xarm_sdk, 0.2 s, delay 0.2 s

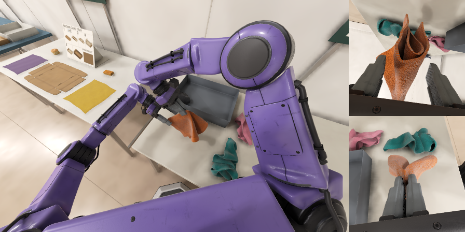R 422 -117 1083, -43 -59 -68, -81 59 0, 8. L 457 -71 1000, -52 -72 -46, 81 -59 0, 64. Base. Head -11 54. Camera 122 -14 1489, 57 -12 -81, -20 -98 0
right.set_servo_cartesian([422.0, -117.2, 1083.2, 180.0, -47.0, -125.8])
right.set_gripper_position(68)
left.set_servo_cartesian([457.1, -71.0, 1000.4, -180.0, 62.8, 54.0])
left.set_gripper_position(579)
base.move(0.0, 0.0, 0.0)
head.move(-11.5, 54.4)

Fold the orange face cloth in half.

right.set_servo_cartesian([425.8, -117.4, 1083.7, 180.4, -49.0, -122.6])
right.set_gripper_position(62)
left.set_servo_cartesian([456.6, -71.4, 998.9, -180.7, 64.9, 56.8])
head.move(-11.4, 54.4)
